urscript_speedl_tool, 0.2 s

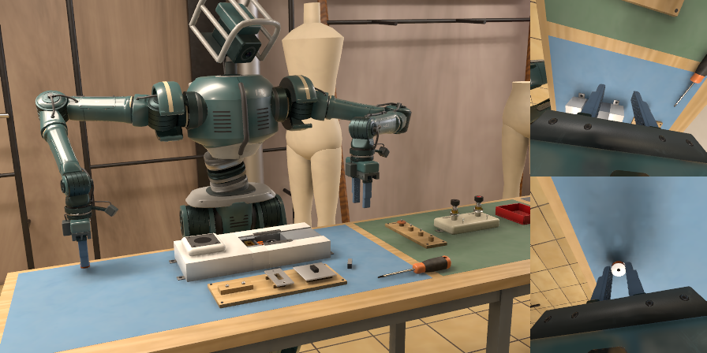R -501 524 1331, 0 100 -1, 33 -1 -94, 24. L 260 420 1453, -1 100 0, 33 0 -94, 47. Base. Camera 556, -1 23 97, 100 3 0

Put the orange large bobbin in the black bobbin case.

speedl(in_tool([0.183, 0.035, -0.090, -0.01, -0.08, 0.00]), a=5) # right
rq_move(223) # right
speedl(in_tool([0.000, 0.000, 0.000, 0.00, 0.00, 0.00]), a=5) # left
rq_move(145) # left
set_base([0.000, 0.000, 0.00])
